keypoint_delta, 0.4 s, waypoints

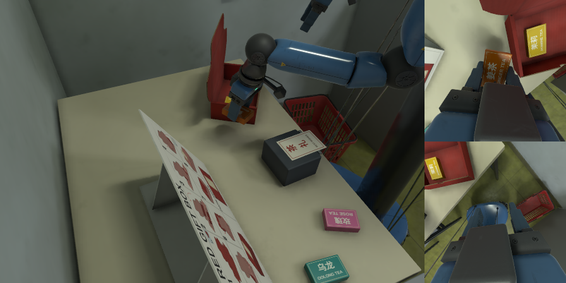R 320 529 1079, -33 94 7, 21 0 98, 61. L 78 635 743, -18 98 13, 62 1 79, 51. Base. Camera 1537, 0 72 70, 100 0 0

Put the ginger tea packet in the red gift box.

R500500500 L514499674468500492515501477 B500500500
